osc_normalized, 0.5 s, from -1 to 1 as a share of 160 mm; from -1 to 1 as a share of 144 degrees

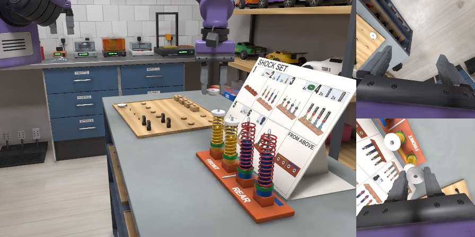R 271 -638 1035, 0 0 -100, -51 86 0, 35. L 490 166 1153, 0 0 -100, 0 100 0, 94. Base. Camera -474 -966 1220, 82 48 -31, 50 -86 0

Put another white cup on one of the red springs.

[-0.377, -0.593, 0.182, 0.000, 0.000, -0.140, 0.99, 0.000, 0.000, 0.000, 0.000, 0.000, 0.000, -1.00, 0.000, 0.000, 0.000]
